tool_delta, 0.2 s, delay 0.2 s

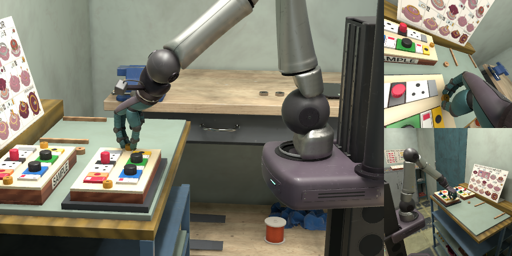R -154 472 1429, -1 100 0, -70 0 72, 13, tips 14 32 125, 23 59 125, 6 60 126, -10 43 56, -22 41 51. Base. Camera 547, 0 29 96, 100 0 0

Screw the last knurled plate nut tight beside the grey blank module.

R510513495490500493516t501492499i500509500m500508500r500499504l501498504 B500500500
